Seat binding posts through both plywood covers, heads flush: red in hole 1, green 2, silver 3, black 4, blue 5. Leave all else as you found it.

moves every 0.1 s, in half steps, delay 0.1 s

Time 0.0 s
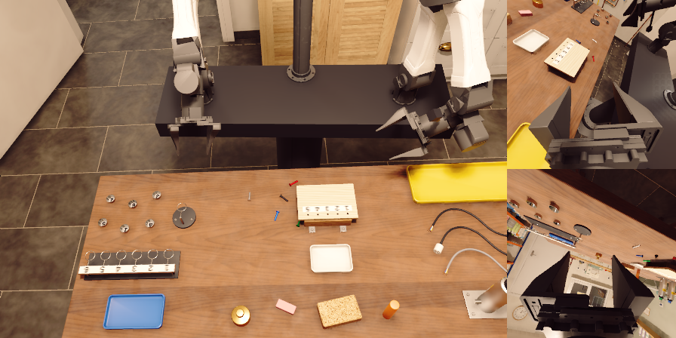C556 R445727413501562421593529524075 L568718411416552486461460583075

hold
L494506497500506498500
L484514495501516494500
L465526491501534484500
L443538485498554472500
L425546483490572459500
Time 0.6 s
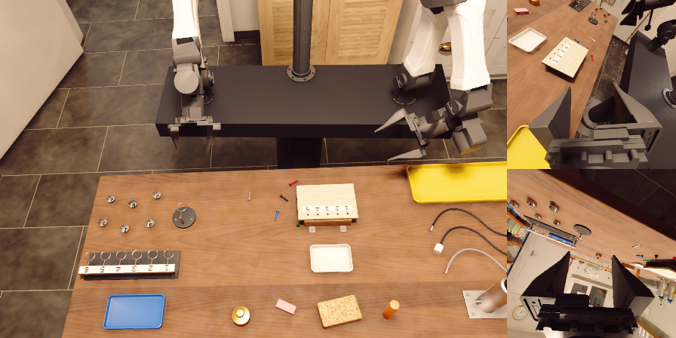C556 R445727413501562421593529524075 L566719410415553490465459584075

L419552483481580446500
L419554485471582437500
L425552483462580430490
L429550482456576428500
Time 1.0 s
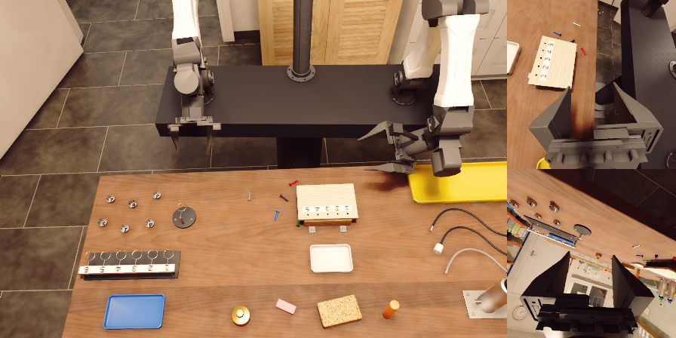C556 R445727413501562421593529524075 L552724407428568514492471595075

L432548478450574427490
L434548474446570427500
L436546472442566427491
L436544470436562424500
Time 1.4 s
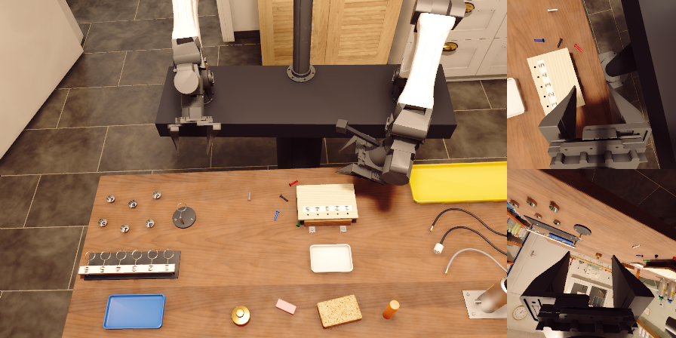C556 R445727413501562421593529524075 L538728404457589517524493597055

L435542466432560424494
L431538464428556425500
L429534460424554427500
L431532464424548431500
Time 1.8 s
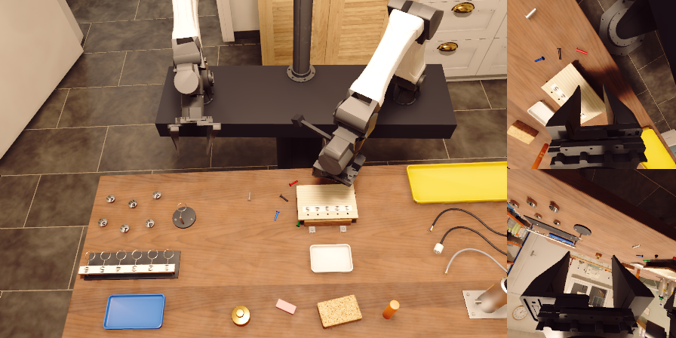C556 R445727413501562421593529524075 L523732402487599496553510584040

L431530468427544437500
L436528474436538446500
L444526479449530459500
L461522483464520473500
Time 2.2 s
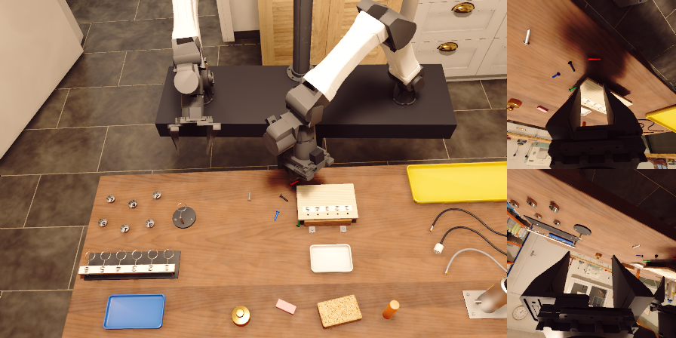C556 R445727413501562421593529524075 L510737402509593465575516564040

L477518488479512484500
L491510489491504491500
L499502492496500496500
L501500494
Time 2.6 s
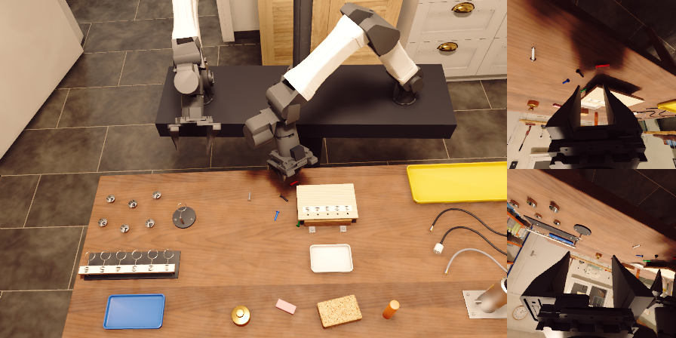C556 R445727413501562421593529524075 L505740402515587453582515555040

L504500496500500498500
L504502496
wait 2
L510514503503498494500
L517532508507498489500
L527548514510496483500
L536564519512496477500
